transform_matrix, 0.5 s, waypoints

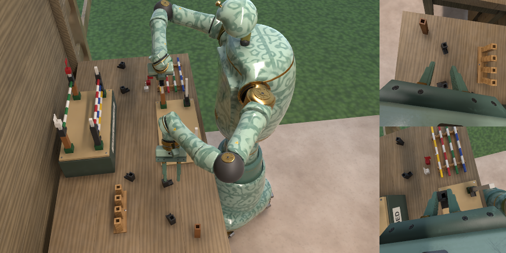R 390 -161 206, 0 -50 -87, -100 1 0, 22. L 394 367 154, 7 49 -87, 99 -14 -1, 38. Base. Camera 422 1055 1188, -9 -67 -74, -99 14 0
right matrix: -0.008 -1.000 -0.005 0.390 -0.867 0.009 -0.498 -0.161 0.498 0.000 -0.867 0.206; gripper: 0.022
left matrix: 0.124 0.990 0.065 0.394 0.858 -0.140 0.495 0.367 0.499 -0.005 -0.867 0.154; gripper: 0.038
base: 0.000 0.000 0.000

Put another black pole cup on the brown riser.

right matrix: -0.009 -1.000 -0.003 0.390 -0.866 0.009 -0.501 -0.160 0.501 -0.001 -0.866 0.144; gripper: 0.014
base: 0.000 0.000 -0.001
